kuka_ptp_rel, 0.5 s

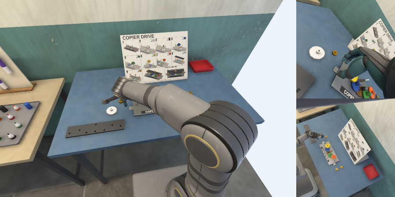R joints -15 3 16 113 -36 35 54, 466 186 92, 3 -2 -100, 100 1 3, 32, tips 13 17 104, 20 61 106, 6 61 105. Torso joints 441. Base. Head -9 47. Camera 18 146 573, 68 -11 -73, -16 -99 0

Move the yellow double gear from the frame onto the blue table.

PTP_REL {A1 7.98, A2 1.98, A3 -5.27, A4 -0.62, A5 10.12, A6 -7.05, A7 -19.18}
GRIP(32.7)
